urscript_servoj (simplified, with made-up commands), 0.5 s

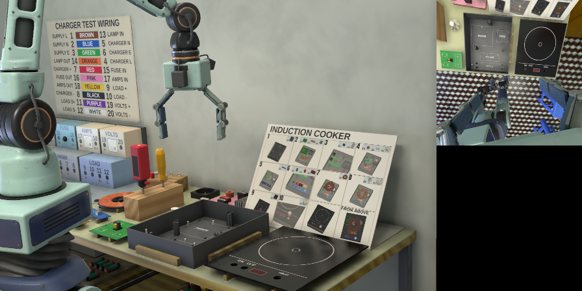R joints 17 5 -28 118 3 57 -47, 302 -259 322, 0 0 -100, 0 -100 0, 138. Torso joints 434. Base. Camera -989 -891 613, 90 39 -21, 39 -92 -7
servoj([0.2999, 0.0944, -0.4864, 2.0654, 0.0528, 0.9937, -0.8133])
rq_move(0)
set_torso([0.434])
set_base([0.000, 0.000, 0.0000])

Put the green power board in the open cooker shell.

servoj([0.3078, 0.0886, -0.4777, 2.0624, 0.0486, 1.0009, -0.8100])
set_torso([0.381])
